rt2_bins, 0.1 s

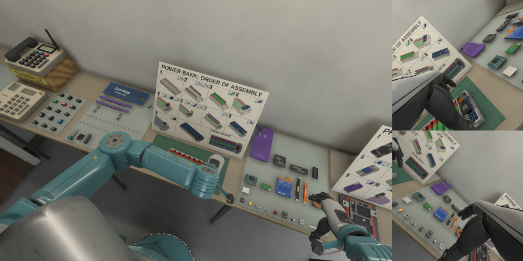R 400 -430 1007, 0 0 -100, 100 0 0, 96, tips 15 -12 123, 21 106 124, 4 106 125. L 463 -110 916, 1 0 -100, -100 5 -1, 71, tips 15 12 123, 16 -105 124, 6 -44 74. Base. Camera 202 -95 1620, 50 13 -86, 33 -94 5

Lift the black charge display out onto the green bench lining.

0 128 128 128 128 128 128 0 128 128 128 128 128 128 128 128 128 128 128 128 128 128 128 92 128 123 129 128 133 129 128 128 128 128 128 128
